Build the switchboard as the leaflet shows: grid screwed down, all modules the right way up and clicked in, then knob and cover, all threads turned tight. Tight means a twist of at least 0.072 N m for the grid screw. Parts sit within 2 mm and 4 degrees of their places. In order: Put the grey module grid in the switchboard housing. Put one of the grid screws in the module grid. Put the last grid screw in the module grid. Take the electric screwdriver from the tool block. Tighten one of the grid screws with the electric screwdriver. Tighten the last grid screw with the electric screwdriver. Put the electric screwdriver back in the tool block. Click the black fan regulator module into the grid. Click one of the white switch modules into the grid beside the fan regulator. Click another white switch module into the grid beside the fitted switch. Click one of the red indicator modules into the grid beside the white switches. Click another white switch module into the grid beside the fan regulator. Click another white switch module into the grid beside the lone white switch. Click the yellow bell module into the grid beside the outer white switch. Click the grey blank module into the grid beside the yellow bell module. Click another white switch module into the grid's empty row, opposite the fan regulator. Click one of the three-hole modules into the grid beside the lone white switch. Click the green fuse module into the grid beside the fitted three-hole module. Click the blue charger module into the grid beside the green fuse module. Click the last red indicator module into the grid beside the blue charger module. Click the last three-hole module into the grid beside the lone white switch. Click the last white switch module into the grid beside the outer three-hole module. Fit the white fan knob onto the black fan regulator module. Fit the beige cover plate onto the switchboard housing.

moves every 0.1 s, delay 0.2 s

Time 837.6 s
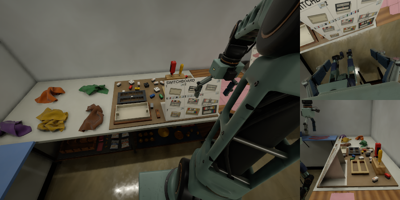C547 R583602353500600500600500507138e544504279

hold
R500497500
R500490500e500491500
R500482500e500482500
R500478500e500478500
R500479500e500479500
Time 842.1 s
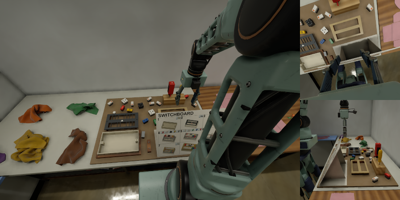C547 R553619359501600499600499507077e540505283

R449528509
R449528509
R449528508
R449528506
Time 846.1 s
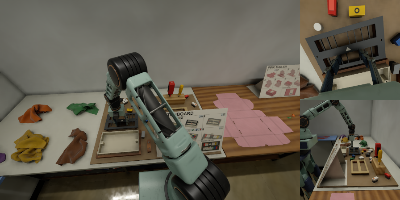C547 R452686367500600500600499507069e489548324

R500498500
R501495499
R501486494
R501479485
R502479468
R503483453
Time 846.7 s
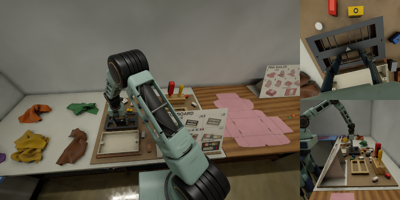C547 R453683365500600500600500507069e491545323

R504487445
R504491446
R503500459
R501507475
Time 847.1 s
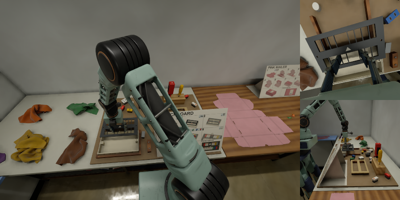C547 R454676347500600501600500507069e491533312

R501508488
R500505496
hold
hold
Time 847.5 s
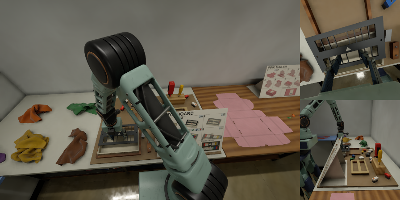C547 R455677334500600500600500507069e489530306

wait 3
R501500497
R501501493
R500501485
R500502478499500500500
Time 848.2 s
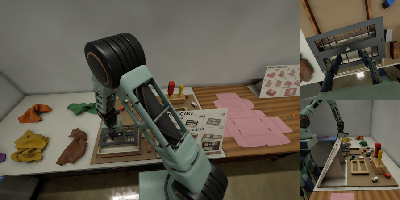C547 R455678334500600500600500507069e489531306

R500504478
R500505483
R500505491
R501503497
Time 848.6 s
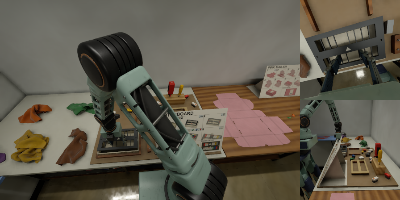C547 R455679326500600499600500507069e487530303

R501501500
hold
R500500500
hold
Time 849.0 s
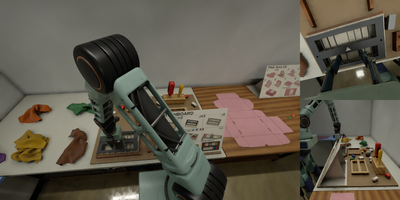C547 R455680323500600499600500507069e486530302

hold
R500500500
R500501500
hold
R500501500
R502501502
R504502505
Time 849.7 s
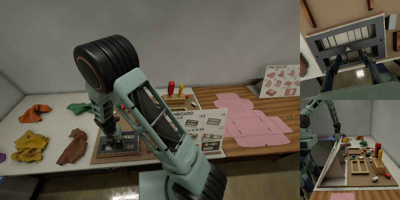C547 R455681323500600499600500507069e486531302

R506502506
R506501506
R504500505501500499500
hold
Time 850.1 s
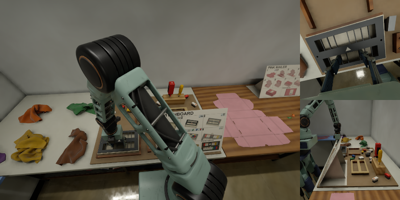C547 R456681325500600499600500507069e486531304

R503500504
R502501504
R501501502
R500501501
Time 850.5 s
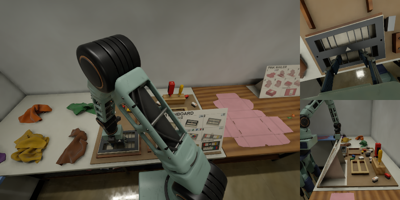C547 R456681325500600499600500507069e486531304

R499500500
R498500499
hold
hold
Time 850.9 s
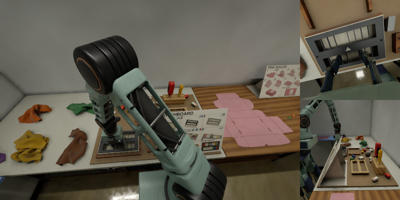C547 R456682324501600500600499507069e485531303

hold
R499501500500500500510
R499501500500500500508
hold
hold
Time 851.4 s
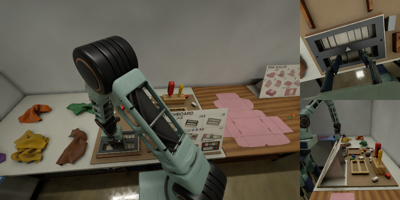C547 R455682324501600500600499507072e485531303

R501499500
R500498500
R502493500501501500500
R506487500501503500500
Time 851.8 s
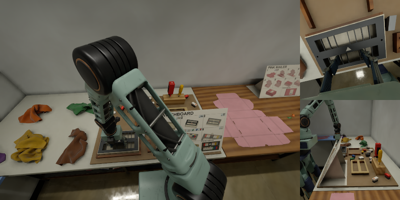C547 R455682324501600500600499507077e485531303

R517485502501508499460
R532489505503515498460
R544495506504520498460
R551498507505524498460
